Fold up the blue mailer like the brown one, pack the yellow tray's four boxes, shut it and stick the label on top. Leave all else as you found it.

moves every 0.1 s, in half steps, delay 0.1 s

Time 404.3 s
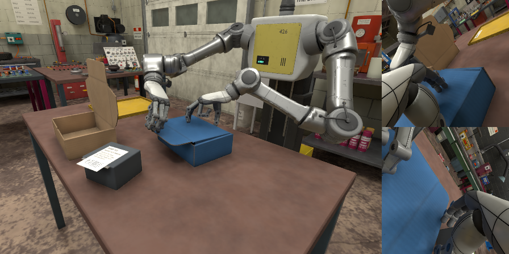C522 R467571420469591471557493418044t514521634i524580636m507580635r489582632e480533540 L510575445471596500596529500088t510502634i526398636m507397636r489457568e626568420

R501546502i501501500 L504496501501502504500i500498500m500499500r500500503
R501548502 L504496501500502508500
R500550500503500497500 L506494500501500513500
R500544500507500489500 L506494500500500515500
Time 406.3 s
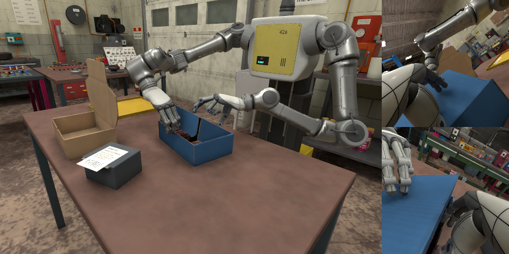C522 R481573430518598504556493418045t513519634i526580635m507580635r489582632e481527529 L514571445434576501576566500090t510503633i526396636m507396636r489457571e647582436

R507498504498500501500i500503500 L485504500499500471500
R507498504497500503500t501503500 L485508500499502471500t502490502
R505498503497500505500 L485510500499502471500t502489501
R506496501495500505500t501505499i501500500m500499500 L485512500499502471500
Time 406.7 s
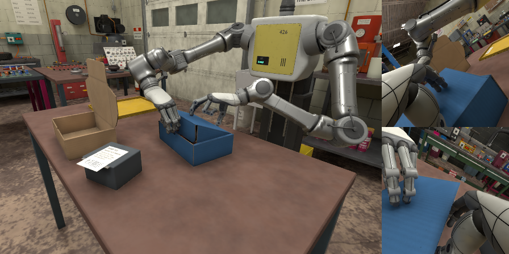C522 R481573430515599502556493418046t513518634i524581635m507580635r489582632e481528531 L512572445449586500586551500091t510503634i526396636m507396634r489457571e639577428

R502494500494500507500t501509499i501497500m500498500 L485516500500502469500
R499494498492500508500t501511499i501496500 L485522500500502467500m500499502
R492490492492498508500t500508499i502497500 L485526500500502467500t502490501
R488480491492496508500t499495500i502503500m500502500 L485526500500502469500m501499503
